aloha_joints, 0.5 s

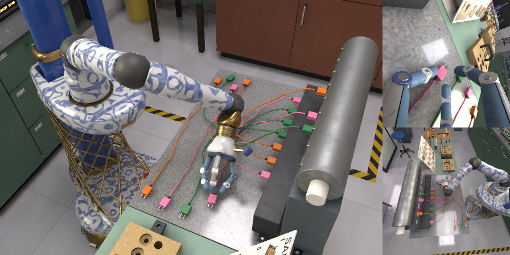R joints 1 69 48 87 74 -94 18, 635 74 839, 47 -72 -51, -58 -69 44, 34, tips 0 -25 147, 21 12 147, -22 12 147. Torso joints 492. Base. Camera 1103 -331 1754, -55 40 -73, 64 77 -6
[0.020, 1.204, 0.830, 1.518, 1.289, -1.639, 0.321, 0.24, 0.000, -0.025, 0.147, 0.021, 0.012, 0.147, -0.022, 0.012, 0.147, 0.492, 0.000, 0.000, 0.000]

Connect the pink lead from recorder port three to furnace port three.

[0.021, 1.240, 0.789, 1.497, 1.250, -1.615, 0.338, 0.23, 0.000, -0.023, 0.147, 0.021, 0.012, 0.147, -0.022, 0.012, 0.147, 0.492, 0.000, 0.000, 0.000]
